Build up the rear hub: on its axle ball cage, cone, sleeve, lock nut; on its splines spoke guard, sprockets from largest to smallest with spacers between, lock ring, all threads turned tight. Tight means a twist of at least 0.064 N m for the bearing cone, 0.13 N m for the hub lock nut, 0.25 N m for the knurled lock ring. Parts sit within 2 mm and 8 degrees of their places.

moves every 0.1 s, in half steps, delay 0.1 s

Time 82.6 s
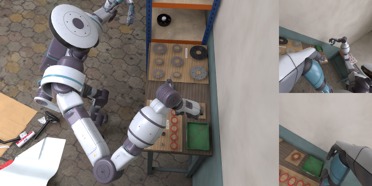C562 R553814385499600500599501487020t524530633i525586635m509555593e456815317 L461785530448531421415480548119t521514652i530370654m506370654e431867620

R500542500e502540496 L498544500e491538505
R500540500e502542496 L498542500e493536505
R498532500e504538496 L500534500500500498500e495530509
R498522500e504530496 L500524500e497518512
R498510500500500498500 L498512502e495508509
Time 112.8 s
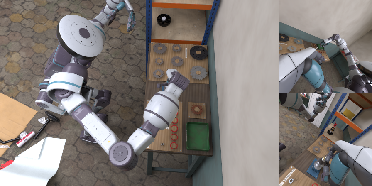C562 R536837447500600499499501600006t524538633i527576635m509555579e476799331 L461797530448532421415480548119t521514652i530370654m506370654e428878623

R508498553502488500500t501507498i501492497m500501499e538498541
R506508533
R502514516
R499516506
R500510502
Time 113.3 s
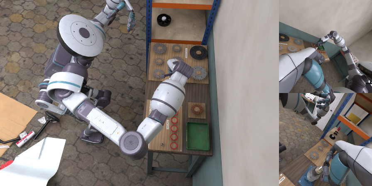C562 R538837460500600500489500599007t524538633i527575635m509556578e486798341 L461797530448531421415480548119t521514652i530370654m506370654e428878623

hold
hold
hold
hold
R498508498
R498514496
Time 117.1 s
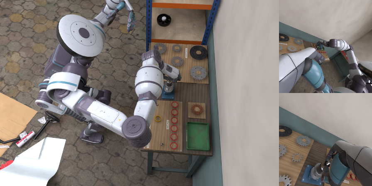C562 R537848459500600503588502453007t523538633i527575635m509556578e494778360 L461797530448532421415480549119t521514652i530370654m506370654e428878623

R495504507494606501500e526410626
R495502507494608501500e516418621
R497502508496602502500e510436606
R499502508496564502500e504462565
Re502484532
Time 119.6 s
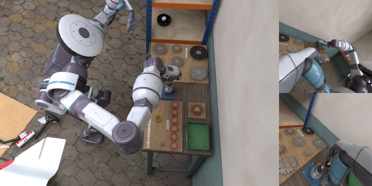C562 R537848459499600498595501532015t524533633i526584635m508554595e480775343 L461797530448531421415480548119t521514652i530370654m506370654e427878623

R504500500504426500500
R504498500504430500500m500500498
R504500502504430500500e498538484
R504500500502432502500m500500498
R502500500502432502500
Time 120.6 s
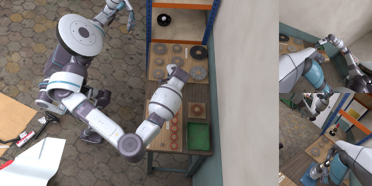C562 R538848460501600500487500599015t524533633i526584635m508555594e484799338 L461797530448532421415480548119t521514652i530370654m506370654e427878623

R500500504500434502500
hold
R498498500
R498498500498500502500
hold
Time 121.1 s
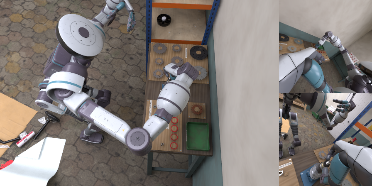C562 R538848460501600501452500588015t524533633i526584635m508555594e492804347 L461797530448532421415480548119t521514652i530370654m506370654e427878623

Rt500501501i500498500
Rt500504501i501495500
Ri501495500
Rt500504500i501495500
Rt500498499i500495500
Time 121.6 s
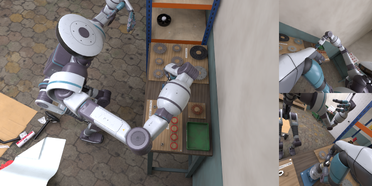C562 R538848460500600500452500587011t524536634i526579636m508555593e492804348 L461797530448531421415480548119t521514652i530370654m506370654e427878623

Ri500495500
Rt500500499i500499499m500500499
Rt501504498i501497497m500500497
Rt501508497i501494496m500499496
Ri501493497m500500496
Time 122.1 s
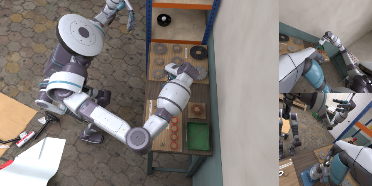C562 R538848460500600500452500587009t524536633i527576635m508555592e492804348 L461797530448531421415480548119t521514652i530370654m506370654e427878623

R500500500500504500500t500507498i501492497m500500496
R500500498500538500500t500507498m500500496
R500500496500578500500m500500496e450470442
R498498496500592500500m500500496
R498498498502586498500m500500496
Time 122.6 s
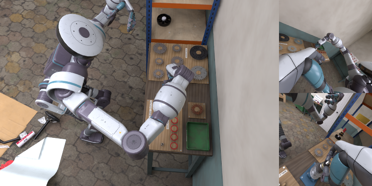C562 R538848460499600499486501599007t523537632i527575634m508555585e487801342 L461797530448531421415480548119t521514652i530370654m506370654e427878623

R498498498502580498500e450444460
R498498498502574498500t502507498m501500496
R496498500502570498500
R496498500502570496500
R496500500500570498500i501494498m500501498e490462503
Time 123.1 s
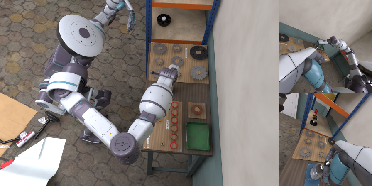C562 R538848459499600500553501584007t523537633i527574634m509555580e477787334 L461797530448531421415480548119t521514652i530370654m506370654e428878623

R496498502500568498500e507504505
R496500502500570498500e525540511
R496502500498580498500t503509497i502492497e543552527
R496500502498588500500
R496500504498596500500
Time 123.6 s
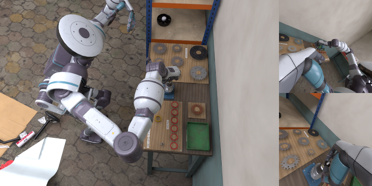C562 R537848459499600501595501532007t523538633i527575635m509556578e480790336 L461797530448532421415480548119t521514652i530370654m506370654e427878623

R496500504496602500500e562460592
R495500505496606500500
R495502507496608500500e558442620
R495502507496608500500e539402629
R495500507494608501500e525390632
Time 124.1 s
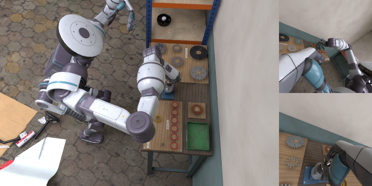C562 R537848459500600503581502441006t523538633i528575635m509556578e494782358 L461797529448532421415480549119t521514652i530370654m506370654e428878623

R497500508494608503500e520416621
R497500508496606504500e511428612
R499500508496576502500e501442581
Re499470544
R499500506498506502500
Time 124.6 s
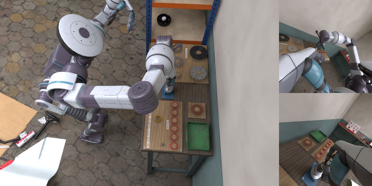C562 R536848459501600501511501401006t524539633i528576636m509556578e497761384 L461797530448531421415480549119t521514652i530370654m506370654e428878623

hold
Rt502506498i500491497
Rt501503499i500496499
Rt500499500i501500500
R499502506500498500500i501500500
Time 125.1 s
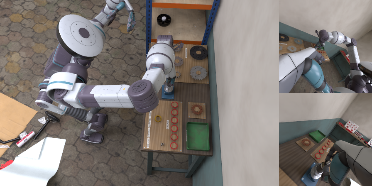C562 R536848459500600500511500401007t524539633i527577636m509556578e497760386 L461797530448532421415480548119t521514652i530370654m506370654e428878623

R500502504500496500500t500499500i501500500
R500502504500490500500t500499500i500500499
R500502504500482500500t500497500i500501500
R500502502500454500500t500494500i499505499m500499502
R500500500500420500500t500495500i498505499m500499507e478492449
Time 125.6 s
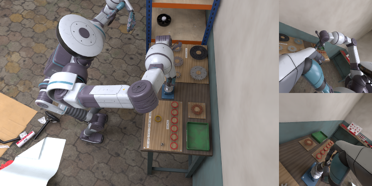C562 R536848460500600500528500404012t524536633i527581636m509555578e496760383 L461797530448531421415480548119t521514652i530370654m506370654e428878623

R500498496500402500500i498504499m500498509
R500498496500396500500m500499507e469526400
R502502496502394500500i500499500m500500505e469554386
R504502496502394498500m499500505
R504500496502396498500m499501506e449548383
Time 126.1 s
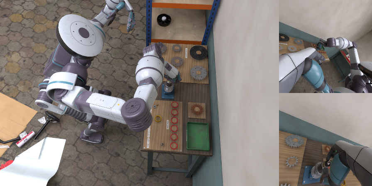C562 R537848459499600499594501465015t524533633i526584635m509554588e488767358 L461797530448531421415480548119t521514652i530370654m506370654e427878623

R502500498502396498500m499501507e444546393
R502498500502402498500m500502507
R502500500504410500500
R504502500504416500500e466544444
R506500499504422500500
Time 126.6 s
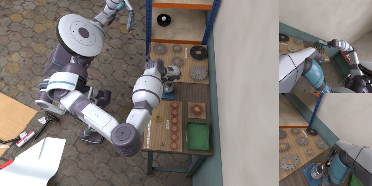C562 R537848459500600498591501542016t524533633i526584635m508555597e479776340 L461797530448531421415480548119t521514652i530370654m506370654e427878623

R504498500504428500500m500500499
R504498500504430500500m500499498
R504500500502432500500m500499497e507544491
R504502500502432500500m500499497
R502500502502430502500
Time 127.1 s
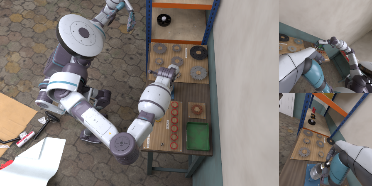C562 R538848459501600499541500591016t524533633i526584635m508555594e477789334 L461797530448532421415480548119t521514652i530370654m506370654e427878623

R502502502500424502500e534558518
R502500502500420502500m500500499
R502502504500414502500e553550548
R502502504500406502500
R500500504500424502500e550526558
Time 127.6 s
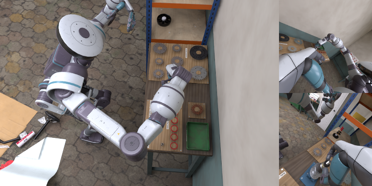C562 R538848460501600500475500597016t524533633i526584635m508554593e486800340 L461797530448532421415480548119t521514652i530370654m506370654e428878623

R500500504500462502500
R500498502498490502500
hold
hold
Rt500503500i500496500
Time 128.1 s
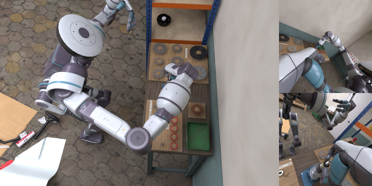C562 R538848460500600500451500587016t524533633i526584635m508554593e492804348 L461797530448532421415480548119t521514652i530370654m506370654e428878623

Rt500504500i500495500
hold
Rt500499500i500495500
Rt500498500i500495500
hold
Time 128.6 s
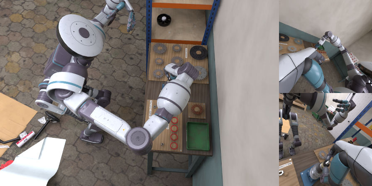C562 R538848460500600500452500587011t524535633i526578635m508554593e492804348 L461797530448531421415480548119t521514652i530370654m506370654e428878623

Ri500500499
R500500498t501503499i501498498m500500498
Rm500499496
hold
R500500498500528500500t500503500i500496499m500500496
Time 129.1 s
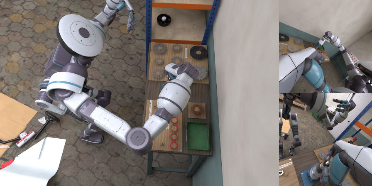C562 R538848460500600500452500587009t524536632i527576635m508554590e492804348 L461797530448531421415480548119t521514652i530370654m506370654e428878623

R500500498500570500500m500500496e456472448
R498500496500590500500t500503499i500496499m500500496
R496496496502588498500t501504499i501496499m500500496e444452445
R498498498502580498500t501505498i501494498m500500496
R498498498502574498500t501505498i501494497m500500496e457442471
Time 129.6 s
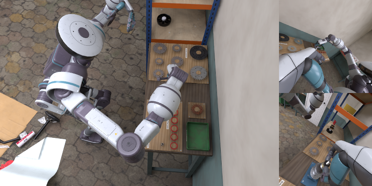C562 R538848460499600499513502599007t524537633i527575635m508554584e483796338 L461797530448531421415480548119t521514652i530370654m506370654e427878623

R498498498502570496500t501506498i501493497m500500496
R496498500502568496500m500501497e471436493
R496498500502566498500t501508497i501492497e484452502
R496498500500566498500m500502499e500492502
R496500502500568498500e518532504
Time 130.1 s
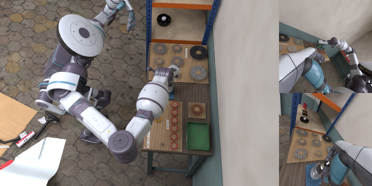C562 R538848459499600500569501572007t523537633i527574635m508555579e475782334 L461797530448531421415480548119t521514652i530370654m506370654e428878623

R496500502500574498500e534552516
R494500501498582498500e544534533
R494500503498592500500
R493500505498600500500e559464583
R493500505496604500500
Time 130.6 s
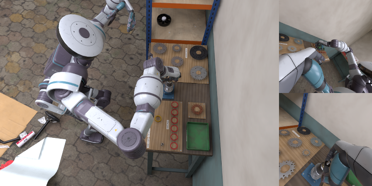C562 R537848458499600502600501505007t523537632i527574635m508556579e484789340 L461797530448532421415480548119t521514652i530370654m506370654e428878623

R493500505496606500500e563458612
R495500507496608500500e552432623
R495500509494608501500e537408629
R495500509494608501500e523404628
R497500510496606502500e512416618
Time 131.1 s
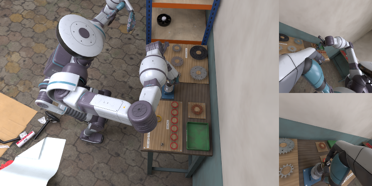C562 R537848459500600502560502420007t523538632i527575635m508556579e496774367 L461797529448532421415480549119t521514652i530370654m506370654e428878623

R497500510496594502500e502424603
R497500508496556502500e498452566
R499500508e499480528
Re501494512
hold
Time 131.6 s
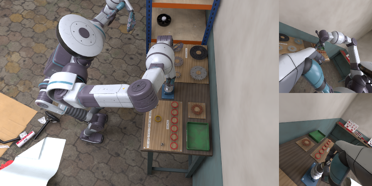C562 R536848459501600500511500401007t523538632i526576635m508556579e497759386 L461797530448532421415480548119t521514652i530370654m506370654e428878623

Rt502504499i501494498
R499500506500498502500t500501500i500498500
Rt500499500i500500501
R499502506500498500500i500500499
R499502506500494500500t500499499i500500499
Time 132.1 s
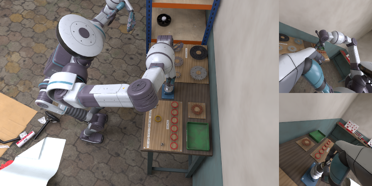C562 R536848459500600500511500401008t523538633i526578636m508556579e497759386 L461797530448532421415480548119t521514652i530370654m506370654e427878623

R500502504500486500500t500498500i500500499
R500500502500470500500t500496500i500502499
R500500500500436500500t500495501i499505499m500499505
R500500500500410500500t501497501i500505499m500500507e473494436
R500500498500398498500i500504500m500500507
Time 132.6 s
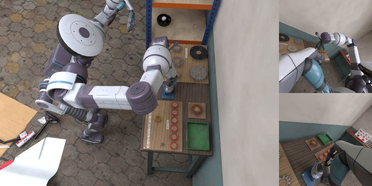C562 R536849460499600500544500410015t523534632i526583635m508555581e496759382 L461797530448531421415480548119t521514652i530370654m506370654e427878623

R500498496502396498500i500501500m500501506e471542390
R502500496502396500500i500499500m500500504
R507502495502396498500m500500505
R504500498502394498500m500500506e445548385
R502498500502398498500m500500506
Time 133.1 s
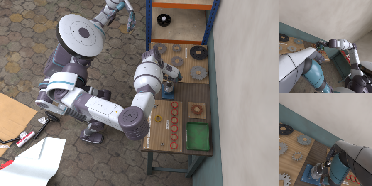C562 R537849459499600499599500483016t524533633i526584635m508555590e487767356 L461797530448531421415480548119t521514652i530370654m506370654e427878623

R502498500504406500500m500499506e452548414
R502500498504412500500
R504500498504420500500m500499503e470542448
R504500500504426500500m500499499
R504500502504430500500m500500496e491538475
